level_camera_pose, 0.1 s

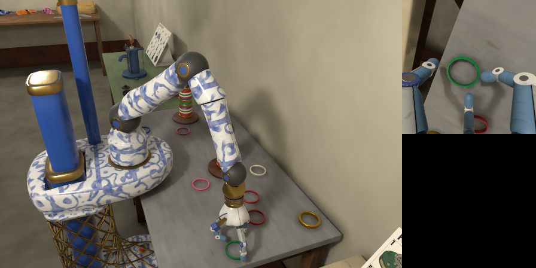R 120 815 673, 6 99 -16, -30 17 94, 73, tips 0 -69 147, 27 16 132, -28 16 132. Base. Camera 837, 1 52 85, 100 -2 0
R530704418506599484470517594073t500500500i500500500m500500500 B500500500

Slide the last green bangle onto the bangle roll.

R530707418506598484470517594074i501500500
